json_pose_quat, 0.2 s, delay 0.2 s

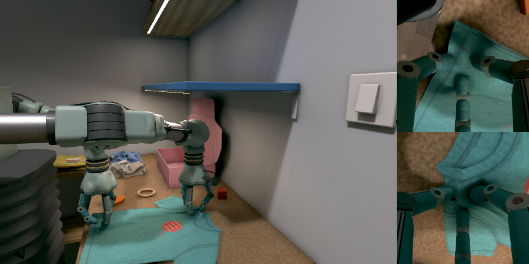R 638 -27 14, 1 -1 -100, -100 0 -1, 24, tips 0 -21 146, 17 10 145, -17 10 145. L 365 -34 14, 0 0 -100, 50 86 0, 23, tips 0 20 145, 17 -9 145, -16 -9 145. Base. Camera 485 -735 385, 22 96 -17, 97 -23 1
{"right": {"position": [0.638, -0.027, 0.014], "rotation": [0.002, -0.706, 0.708, -0.006], "gripper": 0.024, "thumb": [0.000, -0.021, 0.146], "index": [0.017, 0.010, 0.145], "middle": [-0.017, 0.010, 0.145]}, "left": {"position": [0.365, -0.034, 0.014], "rotation": [0.001, 0.260, 0.966, 0.001], "gripper": 0.023, "thumb": [0.000, 0.020, 0.145], "index": [0.017, -0.009, 0.145], "middle": [-0.016, -0.009, 0.145]}, "base": [0.000, 0.000, 0.000]}

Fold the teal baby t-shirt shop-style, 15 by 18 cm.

{"right": {"position": [0.637, -0.027, 0.011], "rotation": [0.000, -0.707, 0.708, -0.004], "gripper": 0.037, "thumb": [0.000, -0.026, 0.147], "index": [0.023, 0.013, 0.147], "middle": [-0.023, 0.013, 0.148]}, "left": {"position": [0.366, -0.034, 0.012], "rotation": [0.000, 0.260, 0.966, 0.001], "gripper": 0.027, "index": [0.016, -0.009, 0.145]}}
